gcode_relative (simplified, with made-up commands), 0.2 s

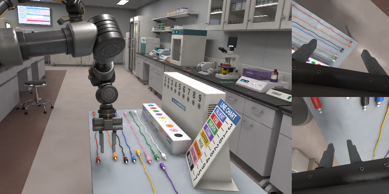R 490 -212 94, -10 -29 -95, 94 -34 0, 32. L 549 307 435, 1 0 -100, 0 100 0, 110. Base. Camera 142 -952 519, 55 80 -25, 83 -56 5

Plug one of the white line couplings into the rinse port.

M100 (base) 46.8 0.0 0.1
